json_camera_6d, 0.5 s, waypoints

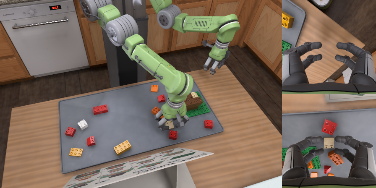R 125 128 902, 0 64 76, -97 19 -16, 27, tips 18 -21 130, 18 22 131, -18 21 130, -18 -22 131. L 367 -126 1093, 0 65 76, 68 -56 48, 33, tips 18 25 130, 18 -25 130, -18 -25 131, -18 25 130. Base. Camera 806, 0 -65 -76
{"right": {"position": [0.125, 0.128, 0.902], "rotation": [0.247, 0.741, -0.624, -0.969, 0.188, -0.160], "gripper": 0.027, "thumb": [0.018, -0.021, 0.130], "index": [0.018, 0.022, 0.131], "middle": [-0.018, 0.021, 0.130], "ring": [-0.018, -0.022, 0.131]}, "left": {"position": [0.367, -0.126, 1.093], "rotation": [-0.734, -0.520, 0.437, 0.680, -0.559, 0.475], "gripper": 0.033, "thumb": [0.018, 0.025, 0.130], "index": [0.018, -0.025, 0.130], "middle": [-0.018, -0.025, 0.131], "ring": [-0.018, 0.025, 0.130]}, "base": [0.000, 0.000, 0.000]}

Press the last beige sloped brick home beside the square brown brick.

{"right": {"position": [0.125, 0.136, 0.910], "rotation": [0.245, 0.741, -0.626, -0.970, 0.186, -0.159], "gripper": 0.027, "thumb": [0.018, -0.021, 0.130], "index": [0.018, 0.022, 0.131], "middle": [-0.018, 0.022, 0.131], "ring": [-0.018, -0.022, 0.131]}, "left": {"position": [0.367, -0.126, 1.092], "rotation": [-0.730, -0.526, 0.436, 0.683, -0.557, 0.473], "gripper": 0.033, "thumb": [0.018, 0.025, 0.130], "index": [0.018, -0.025, 0.131], "middle": [-0.018, -0.025, 0.130], "ring": [-0.018, 0.025, 0.131]}, "base": [0.000, 0.000, 0.000]}
